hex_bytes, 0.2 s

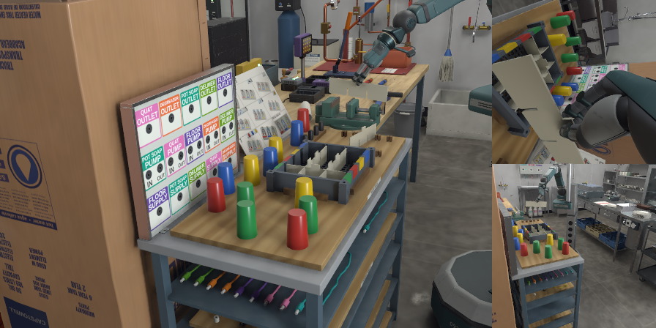R 359 387 1683, -49 81 32, -55 0 -83, 0, tips 15 40 124, 24 52 125, 6 54 125. Base. Camera 689, -2 37 93, 100 5 0

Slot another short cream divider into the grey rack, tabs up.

7FA7F6804800800800FFF8008008008008008008008008009A580E8E3
